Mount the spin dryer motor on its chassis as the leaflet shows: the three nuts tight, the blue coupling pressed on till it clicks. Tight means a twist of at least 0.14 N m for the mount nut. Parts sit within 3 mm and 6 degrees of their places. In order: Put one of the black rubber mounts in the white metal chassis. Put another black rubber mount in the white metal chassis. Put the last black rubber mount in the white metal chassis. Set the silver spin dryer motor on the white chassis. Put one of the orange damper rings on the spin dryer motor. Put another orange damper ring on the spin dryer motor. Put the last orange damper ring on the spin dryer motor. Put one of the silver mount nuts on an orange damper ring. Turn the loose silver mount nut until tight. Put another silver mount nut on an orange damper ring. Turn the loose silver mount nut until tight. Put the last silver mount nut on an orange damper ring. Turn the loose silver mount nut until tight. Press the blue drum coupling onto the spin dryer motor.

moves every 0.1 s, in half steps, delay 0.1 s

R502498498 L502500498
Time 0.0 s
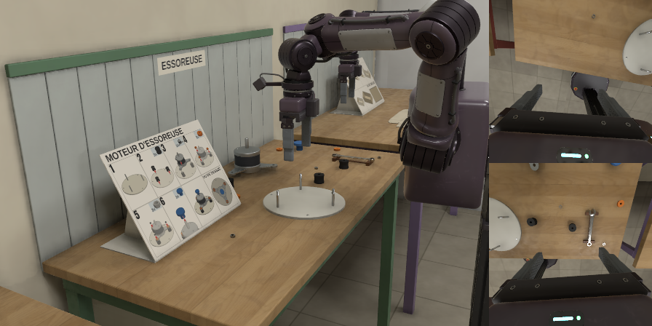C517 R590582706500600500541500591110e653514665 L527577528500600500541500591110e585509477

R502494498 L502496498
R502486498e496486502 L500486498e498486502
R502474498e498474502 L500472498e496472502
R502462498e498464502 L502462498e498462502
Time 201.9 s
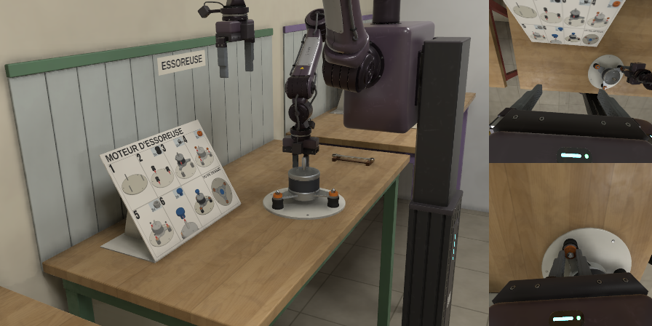C517 R542634651500600500595500470021e564516702 L493538577500600500552500585110e545471519

R502500500500392500500
R502500500500402500500
R502498500500418500500
R502498500500452500500
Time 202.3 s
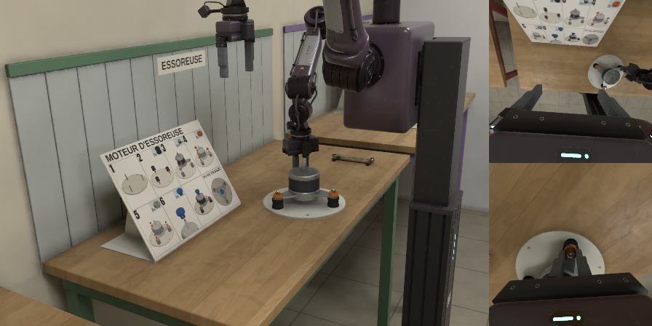C517 R541634650500600500589500545021e563514700 L493538578500600500552500585110e545471519

hold
R504500502500498500500
R504500502498500500479
hold
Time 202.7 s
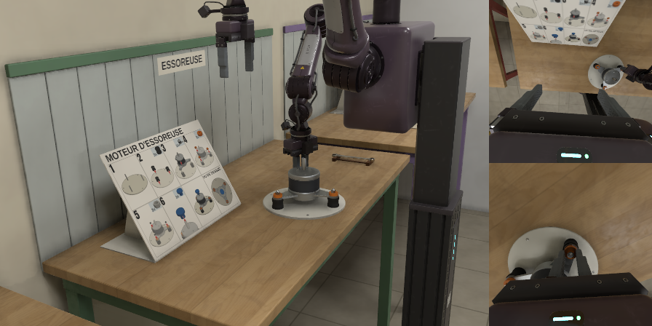C517 R541634650500600500582500557021e563512698 L493538577500600500552500585110e545471519

hold
hold
hold
hold
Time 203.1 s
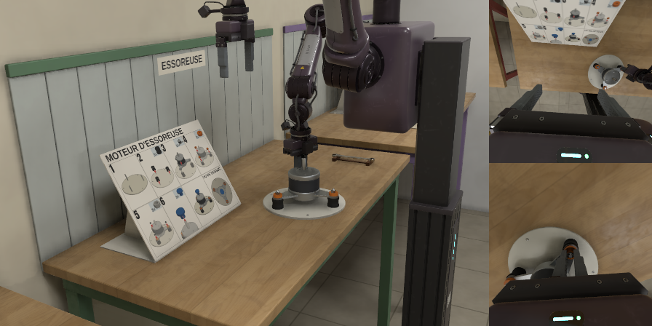C517 R541634651500600500582500557012e563512699 L493538577500600500552500585110e545471519

R502498500502506500500
R502498500500536500500
R502498500500570500500
R502498500500592500500
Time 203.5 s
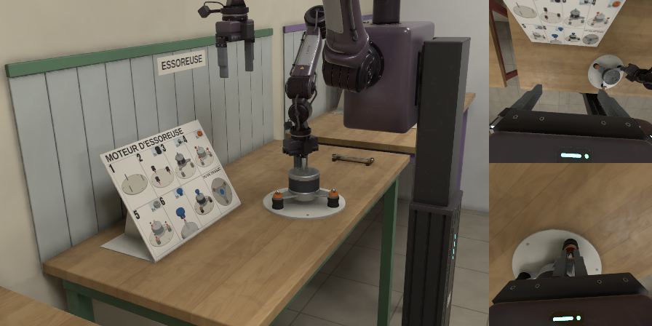C517 R541634651500600500592500540012e564513700 L493538577500600500552500585110e545471519

R502498500500602502500
R502498500500608502500
R502498500500608500500
R502498500500608500500e507524513
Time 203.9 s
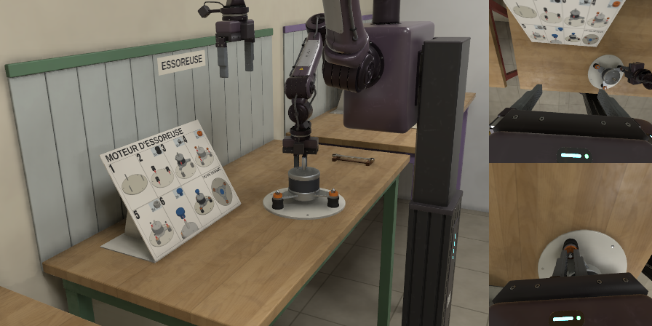C517 R541634651500600500593500463012e566520704 L493538577500600500552500585110e545471519

R504498500500608500500
R504498500500608500500
R504498500500610500500
R504498500500610500500
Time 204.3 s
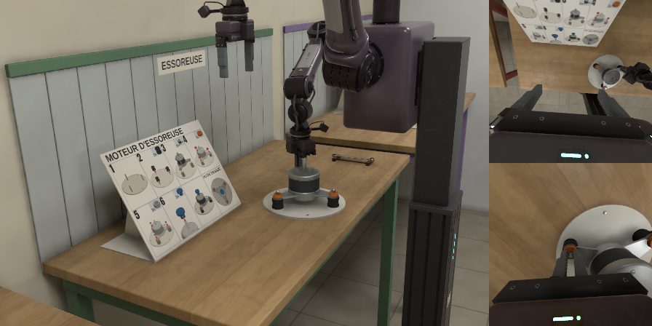C517 R541634651500600500536500407012e567526707 L493538577500600500552500585110e545471519

R504498498500608500500e507522509
R504498498500608500500
R504498498500608500500
R504498498500608500500
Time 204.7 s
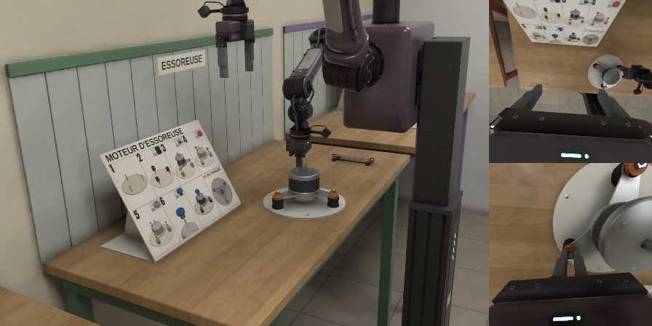C517 R541634651500600500454500411012e569532710 L493538578500600500552500585110e545471519

R504498498500608500500e506520505
R504498498500610500500
R502498498500610500500
R502498498500608500500e500500502
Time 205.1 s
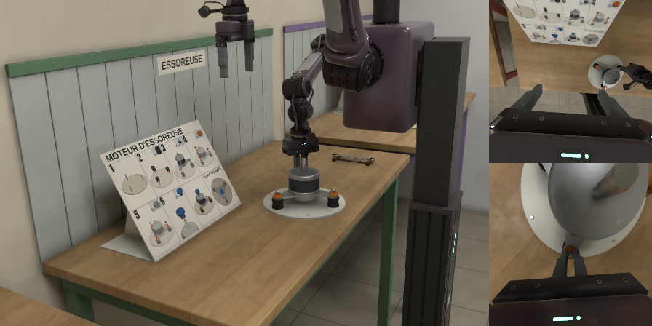C517 R541634651500600500403500474012e571537711 L493538578500600500552500585110e545471519

R502498498498608500500e498492498
R502498498500608500500e502504502
R502498498500608500500e498494500
R502498498500610500500
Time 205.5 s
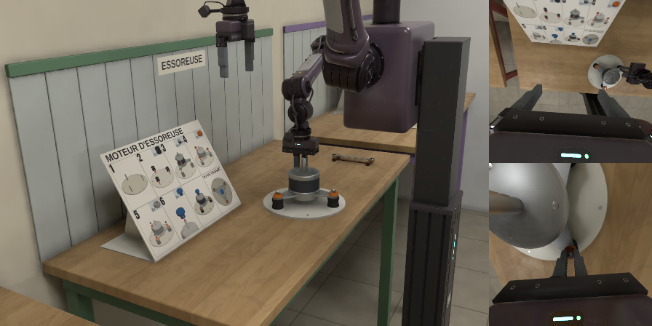C517 R541634651500600500416500554012e571538711 L493538578500600500552500585110e545471519

R502498498500608500500e502498504
R502498498500598502500e500492502
R502498498500582502500
R502498498500550500500
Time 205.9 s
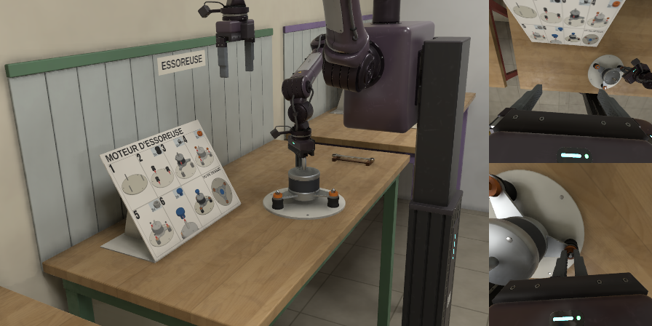C517 R541634651500600500477500597012e571537711 L494538578500600500552500585110e545471519

hold
hold
hold
R502498500498500500514
R502498500498500500509
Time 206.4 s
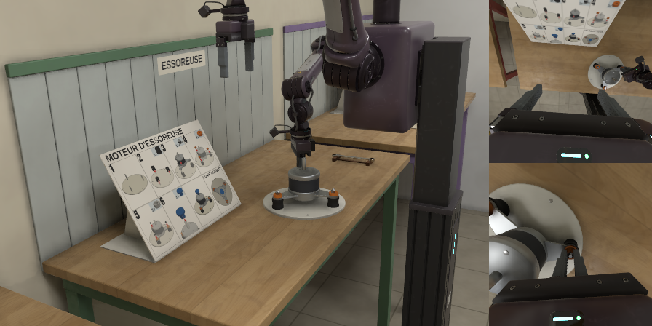C517 R541634651500600500492500600012e571538711 L494538578500600500552500585110e545471519

hold
hold
R502498500500480502500
R502498500500446502500e494480495
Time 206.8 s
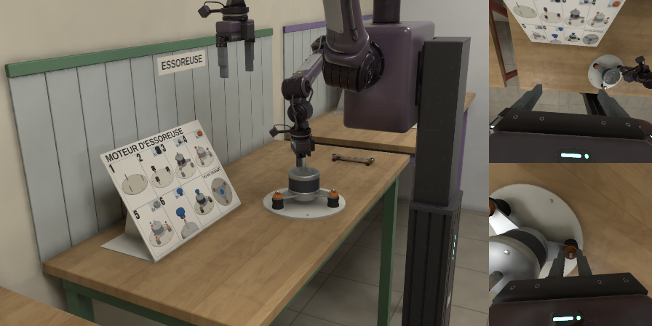C517 R541634650500600500492500600021e572538711 L493538577500600500552500585110e545471519

R504500500500418500500
R504498500500402500500
R502498500500394500500
R502500500500390500500e489476489
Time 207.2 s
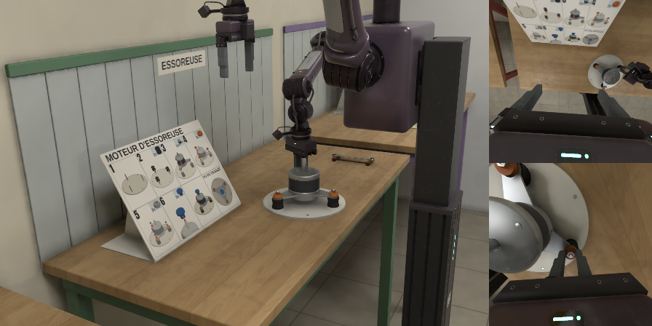C517 R541634650500600500440500580021e570534711 L493538577500600500552500585110e545471519

R502500500500392502500
R502498500500392502500e489472487
R502498500500392500500
R502498500500392500500
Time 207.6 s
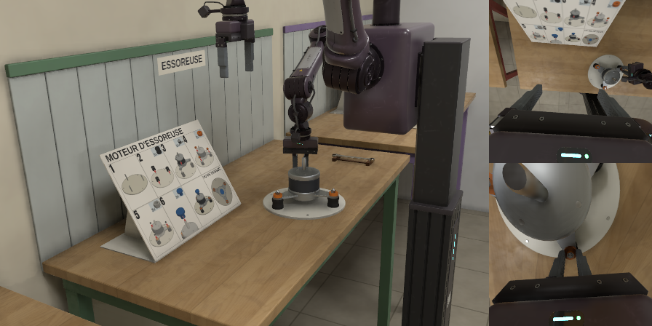C517 R541634650500600500400500509021e568528709 L493538578500600500552500585110e545471520

R504500500500392502500e492474485
R504498500500390502500
R502498500500390500500
R502498500500392500500
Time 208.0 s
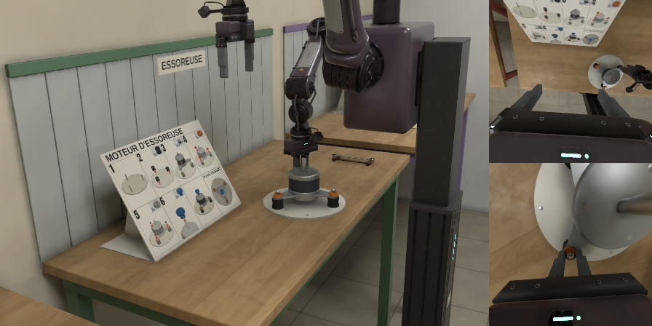C517 R542634650500600500427500432021e566522706 L493538577500600500552500585110e545471520

R502500500500392500500e490470481
R502498500500392502500
R502498500500392502500e498490496
R504500500500392500500
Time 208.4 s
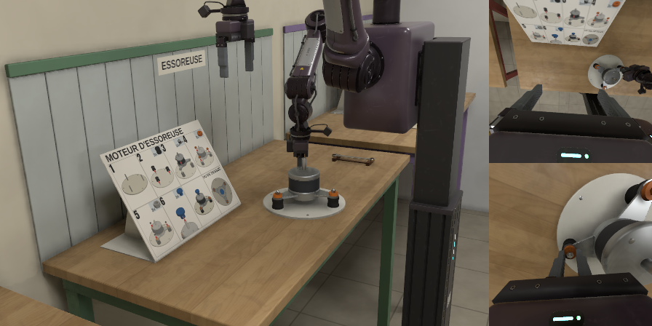C517 R541634650500600500501500400021e564516702 L493538577500600500552500585110e545471520

R502500502500392500500e502504504
R502498500500390500500
R504498500500392500500e500500500
R502498500500392500500e500500500
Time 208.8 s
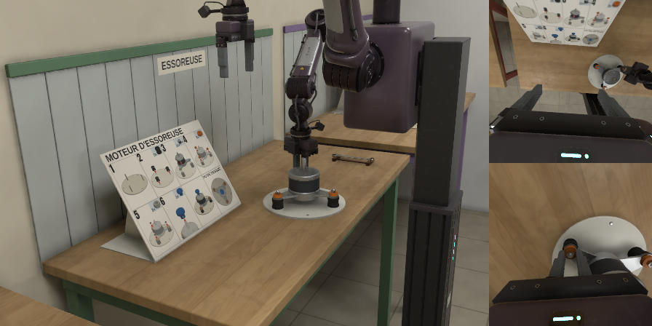C517 R541634650500600500575500434021e564515701 L493538578500600500552500585110e545471519

R502500500500392500500e502504504
R502500500500390500500
R504500500500396500500e502502504
R502498500500408500500e502506504
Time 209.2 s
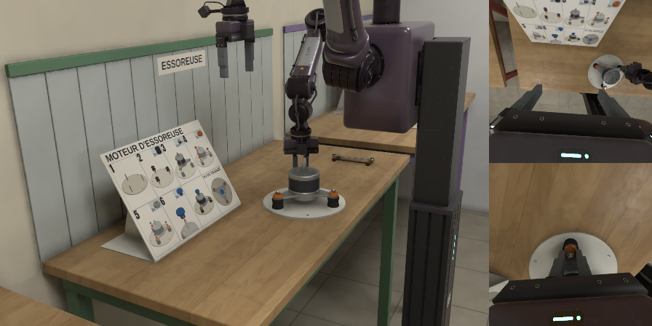C517 R541634650500600500599500511021e564515701 L493538577500600500552500585110e545471519

R502498502500434500500
R502498500500468500500
R504500500
hold
